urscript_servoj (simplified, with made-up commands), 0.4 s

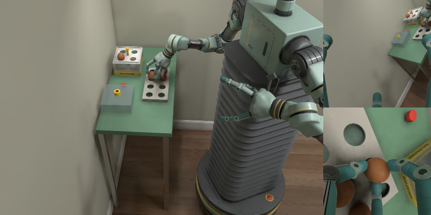R joints -9 29 13 115 50 -93 104, 418 -443 58, 52 -15 -84, 17 -95 27, 35, tips 0 -25 146, 22 13 146, -22 12 146. L joints -6 65 35 136 -79 63 -138, 366 249 483, 51 -83 -21, -86 -48 -17, 142, tips 0 82 147, 71 -41 147, -71 -41 147. Torso joints 482. Base. Camera 836 913 1217, -23 -67 -71, -94 34 -1
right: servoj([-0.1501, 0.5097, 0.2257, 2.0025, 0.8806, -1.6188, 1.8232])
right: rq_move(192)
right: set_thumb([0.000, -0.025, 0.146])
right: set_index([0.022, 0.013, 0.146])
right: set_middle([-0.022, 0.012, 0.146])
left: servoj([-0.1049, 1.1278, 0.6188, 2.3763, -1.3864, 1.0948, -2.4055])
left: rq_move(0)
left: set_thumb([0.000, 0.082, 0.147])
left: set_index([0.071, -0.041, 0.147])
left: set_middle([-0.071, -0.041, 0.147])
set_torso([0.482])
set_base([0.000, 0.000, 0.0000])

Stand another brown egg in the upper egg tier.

right: servoj([-0.0267, 0.6572, 0.2767, 2.0561, 1.1727, -1.9125, 2.0056])
right: rq_move(219)
right: set_thumb([0.000, -0.019, 0.144])
right: set_index([0.014, 0.008, 0.143])
right: set_middle([-0.013, 0.008, 0.143])
left: servoj([-0.1040, 1.1287, 0.6167, 2.3761, -1.3866, 1.0934, -2.4049])
